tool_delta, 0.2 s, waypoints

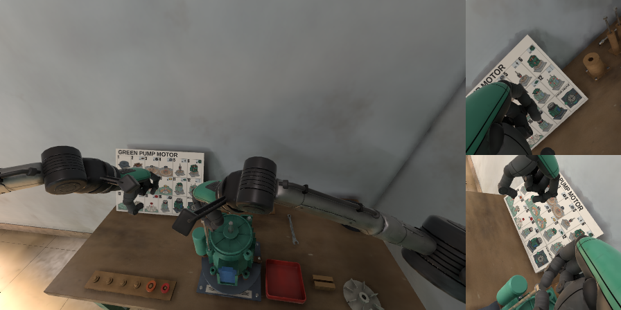R -65 357 245, -12 99 -1, -62 -7 78, 0, tips 18 35 106, 19 55 108, 7 44 67, -10 41 59, -21 40 54. L -237 375 319, 1 100 1, -26 1 -97, 21, tips 17 -22 106, 17 -72 107, 7 -43 74, -10 -40 66, -21 -39 60. Base. Camera 692, 0 57 82, 100 0 0

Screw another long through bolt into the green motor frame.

R495497557499499500501t501503499i501497498m500500500r501500500l500500500 L501500500499500500501i500501501m500499499r500500499l501500499 B500500500
